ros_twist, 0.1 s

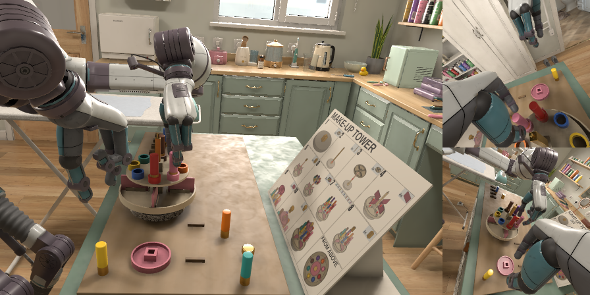R 620 -307 1062, 0 0 -100, 22 97 0, 20, tips 21 30 154, 23 86 155, 9 55 93. L 662 -65 1017, -1 0 -100, -56 83 0, 19, tips 22 -30 153, 23 -83 155, 9 -55 83. Camera 907 -739 1343, -19 90 -39, 97 23 7

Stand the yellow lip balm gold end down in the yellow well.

right_twist: {linear: {x: 0.000, y: 0.000, z: 0.000}, angular: {x: 0.00, y: 0.00, z: 0.00}}
right_gripper: {position: 0.020}
right_thumb: {thumb_x: 0.000, thumb_y: 0.000, thumb_z: 0.000}
right_index: {index_x: 0.000, index_y: 0.000, index_z: 0.000}
right_middle: {middle_x: 0.000, middle_y: 0.000, middle_z: 0.000}
left_twist: {linear: {x: 0.000, y: 0.000, z: 0.000}, angular: {x: 0.00, y: 0.00, z: 0.00}}
left_gripper: {position: 0.018}
left_thumb: {thumb_x: 0.001, thumb_y: -0.002, thumb_z: -0.010}
left_index: {index_x: 0.000, index_y: 0.000, index_z: 0.000}
left_middle: {middle_x: 0.000, middle_y: 0.002, middle_z: 0.011}
